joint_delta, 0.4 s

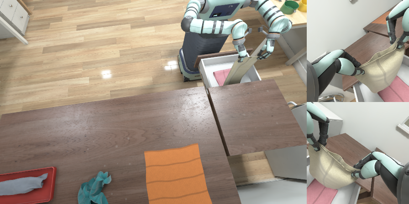R joints 110 56 -68 97 94 -83 99, 636 -59 981, 5 26 -96, 100 0 6, 0, tips 12 31 106, 22 39 104, 4 42 106. L joints 89 42 -34 97 88 -113 99, 635 64 981, 6 -26 -97, -100 0 -6, 0, tips 13 -32 106, 16 -45 106, 3 -42 107. Torso joints 120. Base. Camera 1172 -670 1756, -39 2 -92, 14 99 -4

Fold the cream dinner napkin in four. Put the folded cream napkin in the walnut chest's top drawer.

R494517488553554477544500t502520493i495491496m500493497 L488525477552583460579500t501481493i500511496m501508496 B500500500
